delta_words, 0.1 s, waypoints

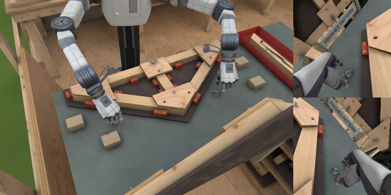R -132 778 475, 0 100 0, 73 0 -68, 31, tips 15 14 125, 15 77 125, 6 44 74, -10 40 66, -21 39 59. L 362 778 646, 0 100 0, -5 0 100, 31, tips 15 -15 124, 15 -78 126, 6 -44 74, -10 -41 66, -21 -39 59. Camera 817, 1 80 60, 100 -1 0

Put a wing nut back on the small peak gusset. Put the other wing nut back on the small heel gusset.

R down 15 ccw 2 close 9t500507499i501491500m500500499r500500500l501500500 L down 15 cw 1 close 10t500494500i501510499m500500499r500500500l500500500
